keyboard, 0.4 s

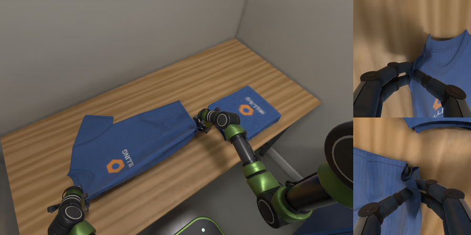R 141 867 545, -15 96 23, 72 26 -64, 0, tips 0 -6 141, 12 10 145, -12 11 145. L -351 858 182, -13 98 18, -33 -21 92, 0, tips 0 7 142, 12 -9 145, -12 -8 144. Base. Camera 1769, 2 82 57, 100 -3 0

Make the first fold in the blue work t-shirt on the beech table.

R> d10 f13 s16 i2 j2 L> d11 f15 s17 i2 e1 j1
